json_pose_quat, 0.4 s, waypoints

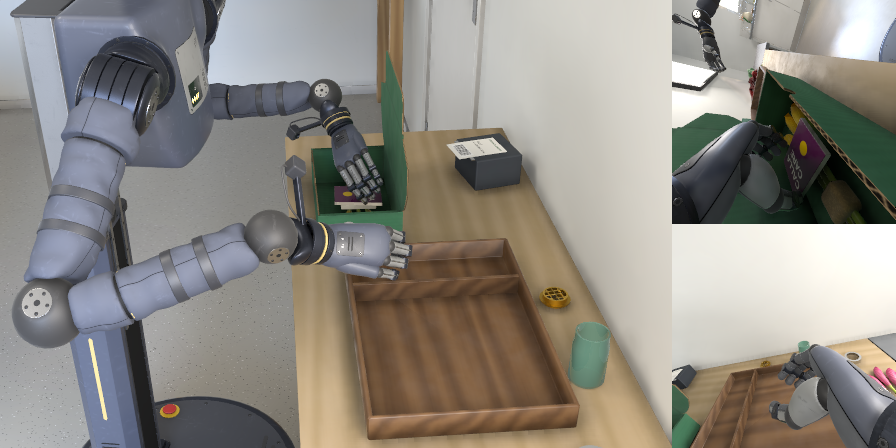R 455 -242 1044, 18 77 -61, 98 -14 11, 32, tips 15 23 125, 21 70 125, 4 70 125, -12 71 121, -28 73 109. L 391 277 853, 56 -5 -82, -2 100 -8, 62, tips 14 -6 124, 21 -87 125, 4 -81 125, -12 -79 122, -27 -81 109. Base. Camera 535 -1418 1786, -11 85 -51, 99 11 -2
{"right": {"position": [0.455, -0.242, 1.044], "rotation": [0.251, -0.662, -0.605, -0.364], "gripper": 0.032, "thumb": [0.015, 0.023, 0.125], "index": [0.021, 0.070, 0.125], "middle": [0.004, 0.070, 0.125], "ring": [-0.012, 0.071, 0.121], "little": [-0.028, 0.073, 0.109]}, "left": {"position": [0.391, 0.277, 0.853], "rotation": [0.294, -0.024, 0.955, -0.036], "gripper": 0.062, "thumb": [0.014, -0.006, 0.124], "index": [0.021, -0.087, 0.125], "middle": [0.004, -0.081, 0.125], "ring": [-0.012, -0.079, 0.122], "little": [-0.027, -0.081, 0.109]}, "base": [0.000, 0.000, 0.000]}

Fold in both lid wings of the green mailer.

{"left": {"position": [0.386, 0.276, 0.875], "gripper": 0.086, "thumb": [0.014, 0.003, 0.124], "index": [0.021, -0.097, 0.126], "middle": [0.004, -0.096, 0.125], "ring": [-0.012, -0.097, 0.122], "little": [-0.027, -0.094, 0.107]}}
